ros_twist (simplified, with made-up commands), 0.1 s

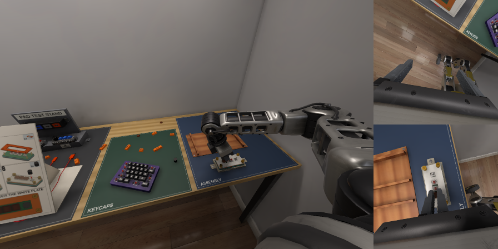R 349 -360 877, -12 -42 -90, -97 26 0, 9. L 297 313 1080, 0 0 -100, 0 -100 0, 110. Base. Head -29 36. Camera 117 -42 1301, 71 -39 -58, -48 -88 0

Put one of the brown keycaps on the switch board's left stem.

right_twist: {linear: {x: 0.000, y: 0.000, z: 0.000}, angular: {x: 0.00, y: 0.00, z: 0.00}}
right_gripper: {position: 0.030}
left_twist: {linear: {x: 0.000, y: 0.000, z: 0.000}, angular: {x: 0.00, y: 0.00, z: 0.00}}
left_gripper: {position: 0.110}
cmd_vel: {linear: {x: 0.000, y: 0.000}, angular: {z: 0.00}}
head: {pan: 0.00, tilt: 0.00}
